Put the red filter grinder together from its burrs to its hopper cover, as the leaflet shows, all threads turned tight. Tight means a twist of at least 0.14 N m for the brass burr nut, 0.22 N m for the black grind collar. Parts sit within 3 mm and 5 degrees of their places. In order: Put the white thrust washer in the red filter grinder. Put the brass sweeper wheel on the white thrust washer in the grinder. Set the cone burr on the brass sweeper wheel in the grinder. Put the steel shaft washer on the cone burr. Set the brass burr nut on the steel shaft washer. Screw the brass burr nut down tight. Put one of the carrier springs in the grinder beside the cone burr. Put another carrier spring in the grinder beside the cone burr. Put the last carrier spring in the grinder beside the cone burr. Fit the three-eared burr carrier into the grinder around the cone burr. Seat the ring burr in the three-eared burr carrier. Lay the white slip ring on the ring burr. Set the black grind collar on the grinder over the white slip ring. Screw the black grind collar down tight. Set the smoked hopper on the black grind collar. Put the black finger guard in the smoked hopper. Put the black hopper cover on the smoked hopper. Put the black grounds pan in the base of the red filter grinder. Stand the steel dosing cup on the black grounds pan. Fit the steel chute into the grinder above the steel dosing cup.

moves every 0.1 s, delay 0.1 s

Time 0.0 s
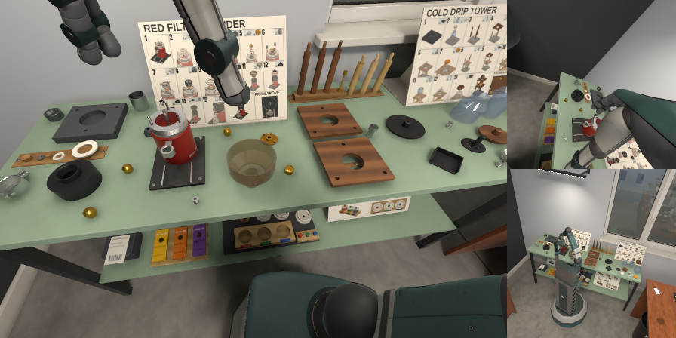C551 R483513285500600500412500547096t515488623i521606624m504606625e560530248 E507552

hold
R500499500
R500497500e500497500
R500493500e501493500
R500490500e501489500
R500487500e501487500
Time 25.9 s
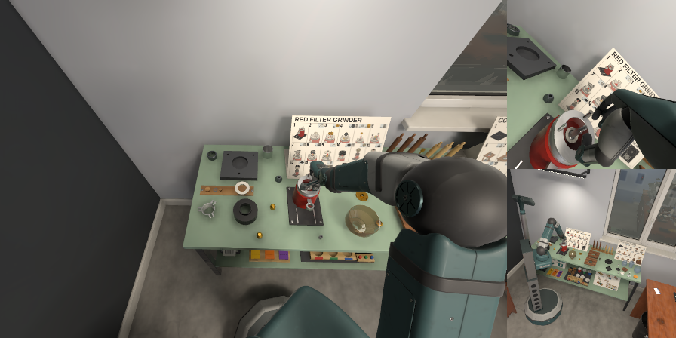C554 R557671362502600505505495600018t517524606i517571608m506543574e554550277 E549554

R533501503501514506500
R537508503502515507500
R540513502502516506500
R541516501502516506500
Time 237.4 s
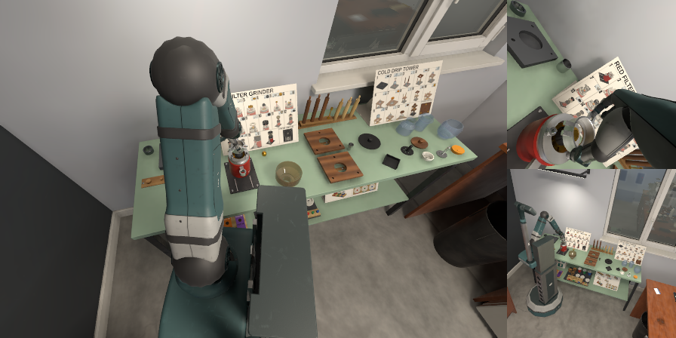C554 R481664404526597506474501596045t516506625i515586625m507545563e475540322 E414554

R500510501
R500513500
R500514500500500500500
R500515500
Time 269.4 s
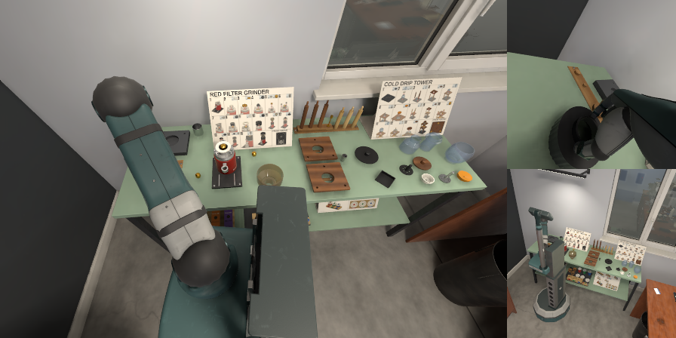C554 R402698383500600500447500585030t515516624i515577625m506544566e436562336 E414554

R507459503500502500500m500501498
R514457505500503500500
R520458508500505500500
R525462510500506500500
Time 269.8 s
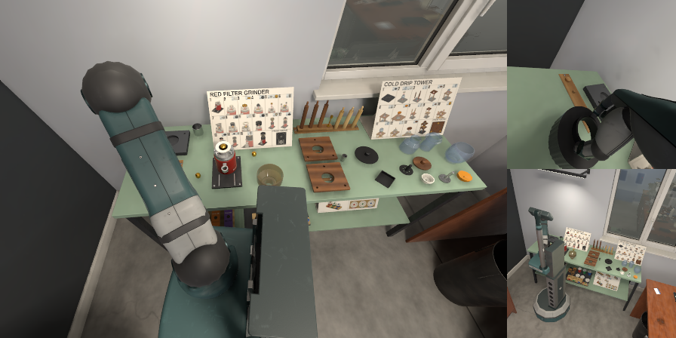C554 R405682384500600500450500586030t515516624i515577625m506544563e443550328 E414554

R530466512500507500500
R534470513500508500500
R537473515500509500500
R540476516500509499500
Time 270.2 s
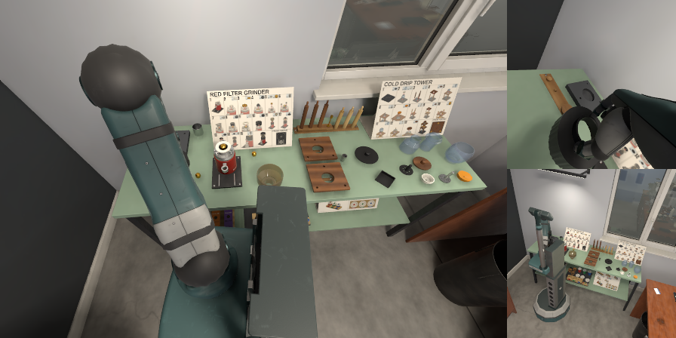C554 R417667389500600500459500591030t515516624i515577625m506545563e453541320 E414554

R542480516500510499500
R543482516500510500500
R544484516500510500500
R544485517500510499500
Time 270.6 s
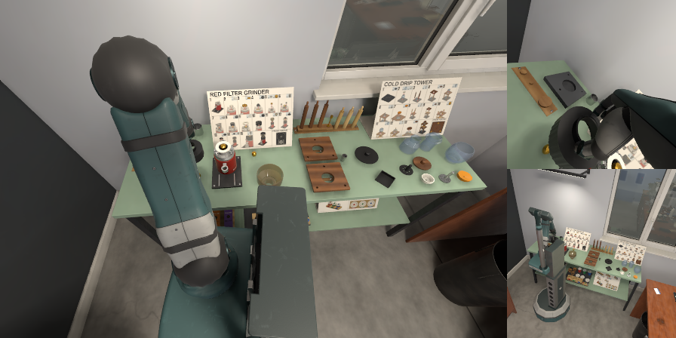C554 R434658396500600500473500596030t515516624i515577625m506545563e461537315 E414554

R545487517500510499500
R545490517500510500500
R545495516500510500500
R539502514500508500500
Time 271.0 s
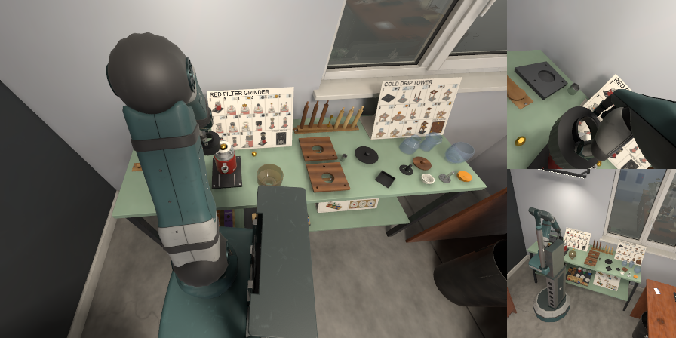C554 R450653402500600500486500599030t515516624i515577625m506545563e467536314 E414554

R527511509500505499500
R516512505500503499500
R507506502
hold
